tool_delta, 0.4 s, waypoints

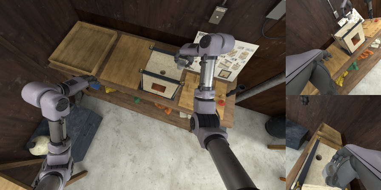R 214 572 416, 1 100 0, -78 0 62, 40, tips 15 18 124, 23 73 125, 5 73 125, -12 43 55, -28 40 51. L -271 573 234, 0 100 0, -50 0 -87, 96, tips 15 25 117, 27 -118 116, 5 -119 117, -17 -119 114, -42 -113 95. Base. Head 0 68. Camera 934, 0 93 37, 100 0 0

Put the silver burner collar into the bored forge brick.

R534575470499500466485t502524495i499488498m500488497r500500500l500499500 L499500501500501499500t500500500i500499499m500499501r500500500l500498499 B500501500
